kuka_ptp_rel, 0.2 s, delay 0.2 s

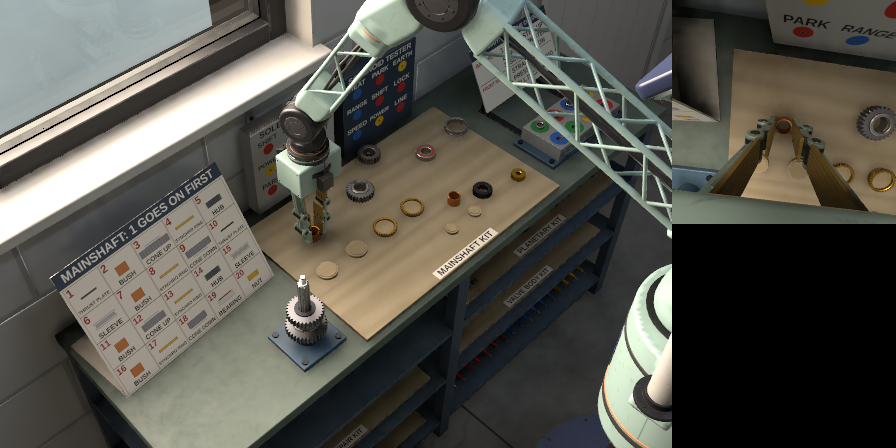R joints -19 52 97 0 31 19, 807 272 46, 0 0 -100, 0 -100 0, 29. Torso joints 153. Camera -238 1136 1531, 50 -45 -74, -68 -73 -2

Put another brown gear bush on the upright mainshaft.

PTP_REL {A1 -1.27, A2 -2.89, A3 1.08, A4 -0.01, A5 1.79, A6 1.28}
GRIP(20.0)
